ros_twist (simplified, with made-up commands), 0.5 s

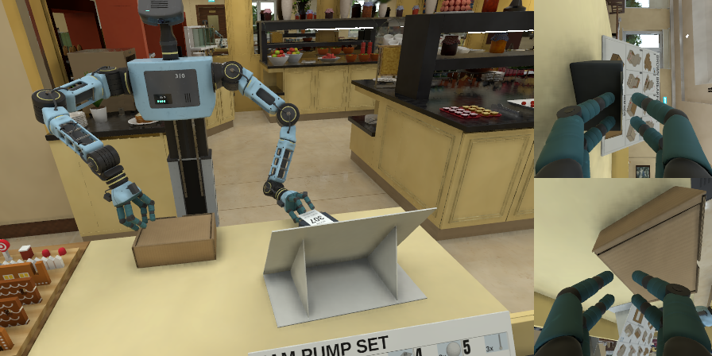R 559 -77 947, 21 39 -90, -88 47 0, 23, tips 18 -20 131, 19 20 131, -19 20 131, -19 -20 131. L 481 460 875, 91 41 0, 0 0 100, 21, tips 19 18 131, 19 -19 131, -19 -19 131, -19 18 131. Base. Camera 1434 212 1491, -89 10 -44, 13 99 -3

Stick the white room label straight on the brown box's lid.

right_twist: {linear: {x: -0.002, y: 0.000, z: -0.001}, angular: {x: 0.00, y: 0.00, z: 0.00}}
right_gripper: {position: 0.000}
right_thumb: {thumb_x: 0.000, thumb_y: 0.024, thumb_z: -0.006}
right_index: {index_x: 0.000, index_y: -0.035, index_z: -0.010}
right_middle: {middle_x: 0.000, middle_y: -0.032, middle_z: -0.010}
right_ring: {ring_x: 0.000, ring_y: 0.036, ring_z: -0.010}
left_twist: {linear: {x: 0.000, y: 0.000, z: 0.000}, angular: {x: 0.00, y: 0.00, z: 0.00}}
left_gripper: {position: 0.005}
left_thumb: {thumb_x: 0.000, thumb_y: -0.016, thumb_z: 0.000}
left_index: {index_x: 0.000, index_y: 0.018, index_z: 0.000}
left_middle: {middle_x: 0.000, middle_y: 0.018, middle_z: 0.000}
left_ring: {ring_x: 0.000, ring_y: -0.019, ring_z: 0.000}
cmd_vel: {linear: {x: 0.000, y: 0.000}, angular: {z: 0.000}}
